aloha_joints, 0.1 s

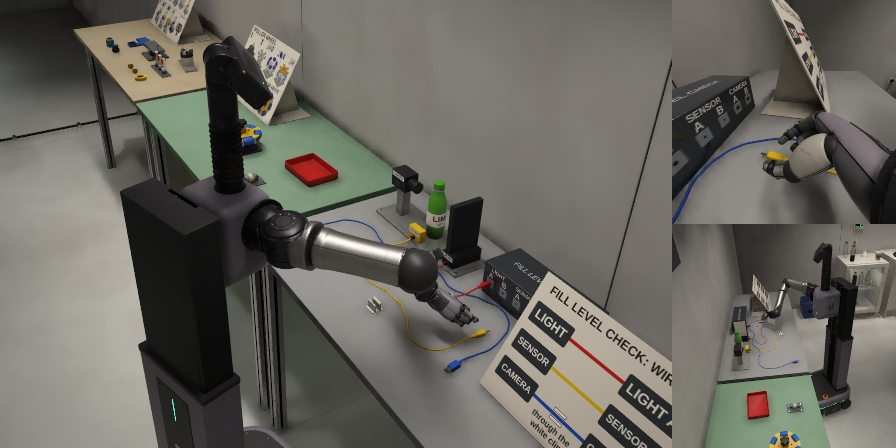R joints 100 71 42 118 23 92 18, 444 -401 60, 71 -31 -63, -40 -92 0, 16, tips 12 19 105, 12 59 105, 5 37 62, -9 34 55. Torso joints 788. Base. Camera -745 -1107 1176, 60 59 -54, 70 -71 1
[1.739, 1.242, 0.736, 2.054, 0.403, 1.612, 0.314, 0.20, 0.012, 0.019, 0.105, 0.012, 0.059, 0.105, 0.005, 0.037, 0.062, -0.009, 0.034, 0.055, 0.788, 0.000, 0.000, 0.000]

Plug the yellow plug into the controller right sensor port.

[1.724, 1.313, 0.699, 2.080, 0.359, 1.593, 0.312, 0.20, 0.012, 0.019, 0.105, 0.012, 0.059, 0.105, 0.005, 0.037, 0.062, -0.009, 0.034, 0.056, 0.787, 0.000, 0.000, 0.000]
